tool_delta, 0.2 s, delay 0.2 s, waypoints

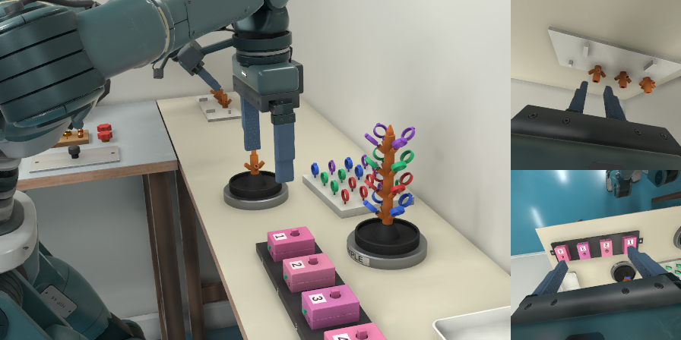R 1 288 769, 0 100 0, -32 0 95, 110. L -132 440 1733, 62 77 16, -24 0 97, 30. Base. Camera 515, -2 37 93, 100 5 0

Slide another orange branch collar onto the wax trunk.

R500500500 L500500505500500500500 B500500500
